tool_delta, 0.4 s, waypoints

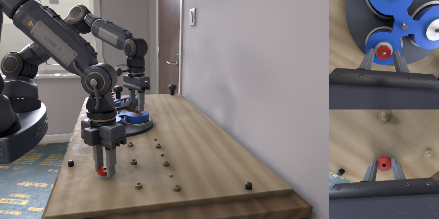R -146 322 608, 0 100 0, 79 0 -61, 33. L -106 272 1015, 0 100 0, -66 0 75, 44. Base. Camera 358, 0 27 96, 100 0 0

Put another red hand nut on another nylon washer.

R542454461500500476467 L465545464501500487508 B500500500
